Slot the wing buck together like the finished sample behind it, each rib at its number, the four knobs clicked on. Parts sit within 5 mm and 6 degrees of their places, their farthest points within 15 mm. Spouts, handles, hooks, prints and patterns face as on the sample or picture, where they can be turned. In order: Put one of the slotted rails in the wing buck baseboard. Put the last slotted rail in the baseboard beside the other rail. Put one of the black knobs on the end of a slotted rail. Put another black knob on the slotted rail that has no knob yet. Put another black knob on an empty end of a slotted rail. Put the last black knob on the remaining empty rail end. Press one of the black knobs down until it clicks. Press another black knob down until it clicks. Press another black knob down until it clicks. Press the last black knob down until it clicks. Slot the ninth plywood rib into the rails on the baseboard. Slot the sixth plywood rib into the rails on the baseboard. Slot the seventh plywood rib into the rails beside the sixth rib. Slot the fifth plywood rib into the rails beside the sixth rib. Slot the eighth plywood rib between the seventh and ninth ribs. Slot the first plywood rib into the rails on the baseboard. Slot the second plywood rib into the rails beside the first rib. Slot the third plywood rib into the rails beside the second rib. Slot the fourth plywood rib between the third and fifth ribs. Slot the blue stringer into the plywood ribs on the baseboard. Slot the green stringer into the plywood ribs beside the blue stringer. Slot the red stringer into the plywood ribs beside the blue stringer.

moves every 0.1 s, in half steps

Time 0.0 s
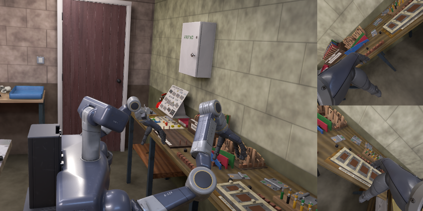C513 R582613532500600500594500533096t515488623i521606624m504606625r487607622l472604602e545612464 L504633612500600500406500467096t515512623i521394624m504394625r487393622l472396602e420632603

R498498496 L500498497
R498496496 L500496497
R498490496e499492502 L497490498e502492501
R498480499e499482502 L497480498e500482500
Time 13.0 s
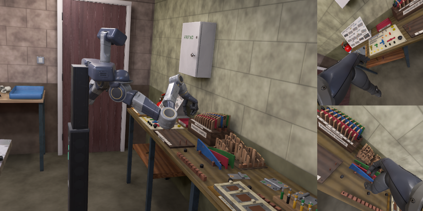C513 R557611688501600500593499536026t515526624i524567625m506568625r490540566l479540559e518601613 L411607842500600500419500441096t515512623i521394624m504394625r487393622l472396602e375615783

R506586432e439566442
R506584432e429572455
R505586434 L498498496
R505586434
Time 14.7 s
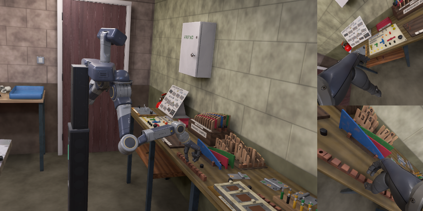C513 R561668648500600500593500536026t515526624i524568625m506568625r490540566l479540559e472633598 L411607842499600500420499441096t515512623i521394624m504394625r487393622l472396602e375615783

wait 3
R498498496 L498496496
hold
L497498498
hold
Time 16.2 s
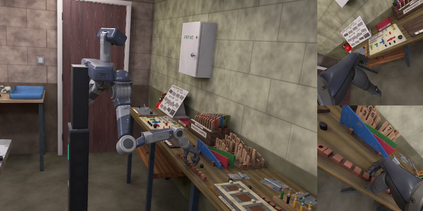C513 R560675648500600500594500535026t515526624i524568625m506568625r490540566l479540559e469635599 L411607842499600500420499441096t515512623i521394624m504394625r487393622l472396602e375615783

hold
Rt500505500i500496500m500496500
Ri500495500m500495500
Rt500505500i500495500m500495500
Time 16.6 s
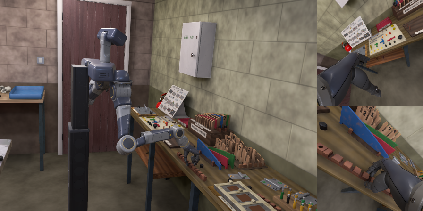C513 R560675648500600500594500535019t515530624i524564625m506564625r490540566l479540559e469635599 L411607842499600500420499441096t515512623i521394624m504394625r487393622l472396602e375615783

Rt500504500i500495500m500495500
Rt500504500i500495500m500495500
R498500496t500501500i500499500m500499500
Rt501509497i499497498m500497498r500500498l500500499
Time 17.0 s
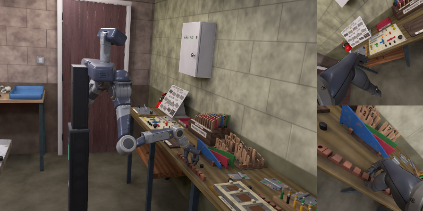C513 R560675648500600500594500535015t515531625i524561626m506561626r490540566l479540559e469635599 L411607842499600500420499441096t515512623i521394624m504394625r487393622l472396602e375615783

Rt502517494i499493497m500494496r500500497l500500497
Rt502522492i498490496m500490495
Rt502513496i499493498m500494497r500500497
Rr500500497l501500498
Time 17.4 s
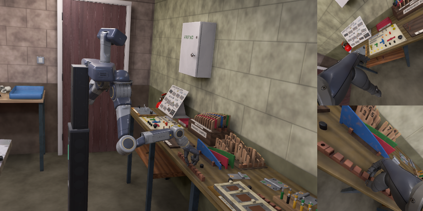C513 R560675648500600500594500535011t515535624i524561625m507560625r490540563l479540557e469635599 L411607842499600500420499441096t515512623i521394624m504394625r487393622l472396602e375615783

Rm499494498l501501498
Ri499492498r500500497l501501498
R498494499l500500498
R500476500t502513495r500500497l500500498
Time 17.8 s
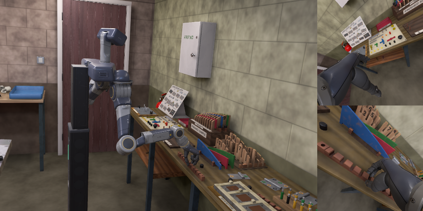C513 R560674648500600500594500535011t515535624i524561625m506560625r490540560l479540554e469635599 L411607842499600500420499441096t515512623i521394624m504394625r487393622l472396602e375615783

R498458506i498492497m500494497l500500498
R490450533t503514495r500501498l500501498
R485452564t503515495i498491497m500493497
R483466587t503517494m499492497l500501499e544498521
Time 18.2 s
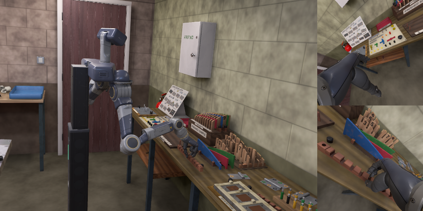C513 R558664658500600501594500535011t515534624i523561625m506560625r490541557l479541552e474634600 L411607842499600500420499441096t515512623i521394624m504394625r487393622l472396602e375615783

R479484599498498499500t503518493i499490496r499501499e546500529
R476492602t503519493i499489496m499491496e544502538
R476492602r500501499e547500545
R477492600e551496548
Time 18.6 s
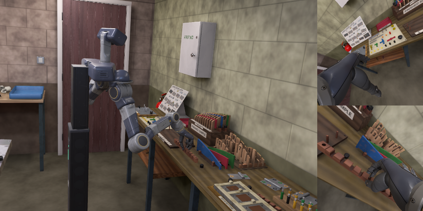C513 R554662681500600500593500536010t515535624i524560625m506559625r490541557l478542551e484634608 L411607842499600500420499441096t515512623i521394624m504394625r487393622l472396602e375615783

R479494602e553494552
R479494602t502519493i498490497r499502499e555490556
R478492603e553486562
R476492602501498498500e550482567
